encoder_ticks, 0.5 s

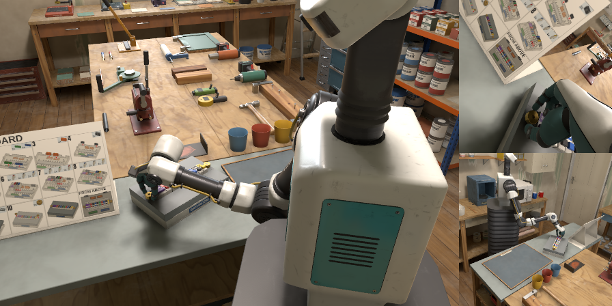R joints 14 19 94 -1 -76 33, 504 -399 79, 0 0 -100, 84 -54 1, 15, tips 14 26 124, 16 68 125, 6 44 73, -10 40 66, -22 40 59. Torso joints 454. Base. Camera 68 463 812, 17 -83 -53, -98 -20 -1
2207,2265,3116,2033,1180,2429,15,14,26,124,16,68,125,6,44,73,-10,40,66,-22,40,59,454,0,0,2048

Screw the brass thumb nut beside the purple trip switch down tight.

2227,2268,3086,2038,1191,2422,6,14,26,124,15,68,125,6,44,74,-10,40,66,-21,40,59,454,0,0,2048
